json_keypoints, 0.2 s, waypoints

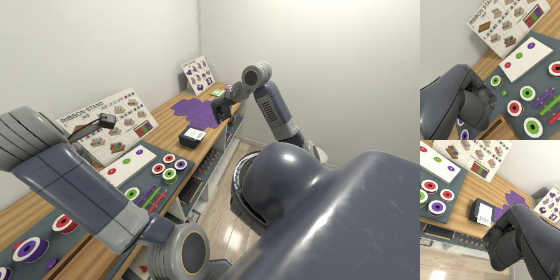R 376 -464 285, 0 1 -100, 100 0 0, 0, tips 21 44 80, 17 48 125, 6 43 75, -10 40 66, -22 38 60. L 480 -25 300, 0 1 -100, -100 0 0, 0, tips 21 -44 80, 18 -47 124, 6 -44 74, -10 -40 66, -22 -39 60. Base. Head -49 43. Camera 88 -71 632, 48 -55 -68, -76 -65 0
{"right": {"points": [375.7, -464.6, 404.9, 365.5, -463.9, 285.0, 385.5, -463.9, 284.9], "thumb": [21.4, 44.3, 80.2], "index": [17.4, 48.4, 124.8], "middle": [5.9, 43.4, 74.5], "ring": [-9.5, 39.8, 66.5], "little": [-22.2, 38.3, 59.6]}, "left": {"points": [480.1, -25.8, 420.0, 469.7, -25.1, 300.0, 489.7, -25.1, 299.9], "thumb": [21.4, -44.0, 80.3], "index": [17.6, -47.5, 124.5], "middle": [6.2, -43.6, 74.3], "ring": [-10.3, -40.1, 66.2], "little": [-21.8, -39.0, 60.0]}, "base": [0.0, 0.0, 0.000], "head": [-0.860, 0.745]}

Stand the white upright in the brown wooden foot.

{"right": {"points": [375.8, -462.3, 405.8, 365.5, -461.9, 285.8, 385.5, -461.9, 285.7], "thumb": [21.7, 44.4, 80.9], "index": [17.4, 48.8, 125.0], "middle": [6.0, 43.4, 74.9], "ring": [-9.5, 39.8, 66.4], "little": [-22.2, 38.3, 59.5]}, "left": {"points": [479.9, -23.6, 420.1, 469.6, -23.2, 300.1, 489.6, -23.2, 300.1], "thumb": [21.3, -44.4, 80.8], "index": [17.4, -48.3, 125.0], "middle": [6.0, -43.3, 74.4], "ring": [-10.3, -40.2, 66.0], "little": [-21.7, -39.0, 59.9]}, "base": [4.3, -9.7, -0.028]}
